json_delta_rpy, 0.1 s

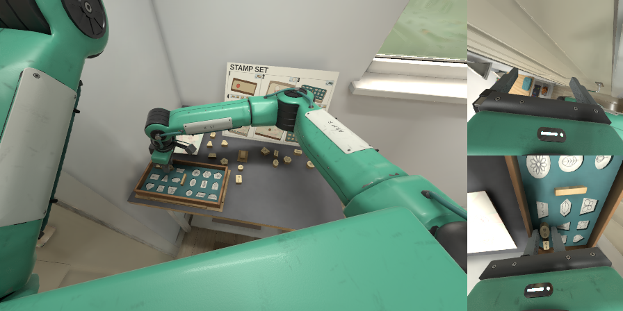R 526 149 40, 5 20 -98, -96 27 1, 26. L 238 296 767, -39 76 -53, 68 -15 -72, 110. Base. Head -12 52. Camera 129 -16 559, 60 -13 -79, -21 -98 0

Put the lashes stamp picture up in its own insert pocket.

{"right": {"position": {"x": -0.1, "y": 0.3, "z": 6.5}}}
